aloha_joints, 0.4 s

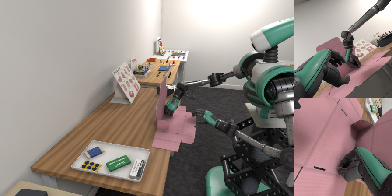R joints 57 32 -62 89 52 -66 -30, 551 -85 795, 22 -32 -92, 31 92 -24, 0, tips 15 34 124, 21 45 121, 5 46 122, -12 46 120, -27 48 109. L joints -11 38 -44 125 -101 -29 113, 372 13 848, 76 -40 -52, -46 24 -85, 42, tips 15 -18 124, 21 -75 125, 4 -76 125, -13 -76 121, -28 -78 109. Torso joints 241. Base. Camera 447 1092 1437, 21 -89 -40, -97 -24 1
[-0.189, 0.669, -0.776, 2.173, -1.761, -0.501, 1.970, 0.44, 0.015, -0.018, 0.124, 0.021, -0.075, 0.125, 0.004, -0.076, 0.125, -0.013, -0.076, 0.121, -0.028, -0.078, 0.109, 1.002, 0.552, -1.085, 1.562, 0.909, -1.146, -0.521, 0.00, 0.015, 0.034, 0.124, 0.021, 0.045, 0.121, 0.005, 0.046, 0.122, -0.012, 0.046, 0.120, -0.027, 0.048, 0.109, 0.241, 0.000, 0.000, 0.000]

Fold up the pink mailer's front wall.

[-0.039, 0.603, -0.921, 1.907, -1.997, -0.649, 2.250, 0.44, 0.015, -0.018, 0.124, 0.021, -0.076, 0.126, 0.004, -0.076, 0.125, -0.012, -0.076, 0.122, -0.028, -0.078, 0.109, 0.986, 0.547, -1.096, 1.522, 0.916, -1.123, -0.546, 0.00, 0.019, 0.067, 0.109, 0.019, 0.038, 0.118, 0.004, 0.042, 0.121, -0.012, 0.046, 0.120, -0.027, 0.048, 0.109, 0.240, 0.000, 0.000, -0.001]
